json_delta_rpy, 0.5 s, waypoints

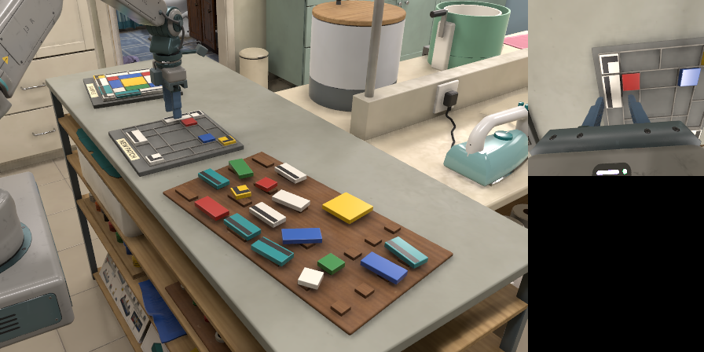R 529 443 47, 0 0 -100, 3 -100 0, 43. Base. Camera 158 -732 561, 41 76 -51, 88 -48 0

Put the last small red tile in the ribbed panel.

{"arm": {"position": {"x": 27.0, "y": -192.5, "z": 21.1}, "rotation": {"roll": 0.1, "pitch": 0.1, "yaw": 8.6}}, "base": {"forward": -0.2, "left": 0.0, "turn_left": 0.0}}
